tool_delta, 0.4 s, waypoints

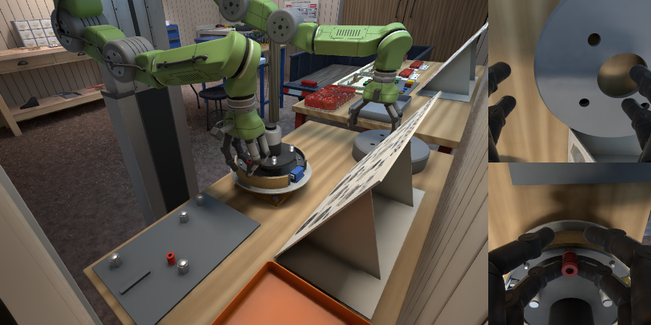R -11 344 539, 2 100 4, -76 -1 65, 26, tips 18 -21 146, 18 21 147, -18 12 143, -18 -12 143. L 395 367 773, 0 100 1, 76 0 -65, 110, tips 19 63 147, 18 -63 146, -18 -63 146, -18 63 146. Base. Camera 450, -3 53 85, 100 5 0

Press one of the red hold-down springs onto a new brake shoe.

R500500503500504500501t500500500i500500500m500495499r500505498 L500500500500500500499t500499500i500500500m500500500r500500500 B500500500
